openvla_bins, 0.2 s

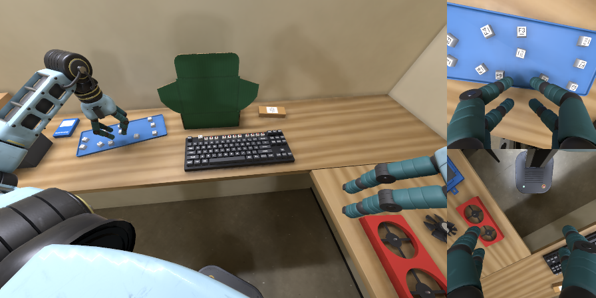R 235 87 213, 0 64 77, -91 -32 27, 112, tips 19 -66 131, 19 66 131, -19 66 131, -19 -66 131. L -366 -64 586, 1 60 80, 87 -39 29, 22, tips 19 19 131, 19 -19 131, -19 -19 131, -19 19 131. Base. Camera 1475, 0 -64 -77

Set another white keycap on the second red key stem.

128 128 128 128 128 128 255 128 128 128 128 128 128 128 128 128 128 128 128 89 131 127 147 154 166 51 128 128 128 128 128 128 128 128 128 128 128 128 128 128 128
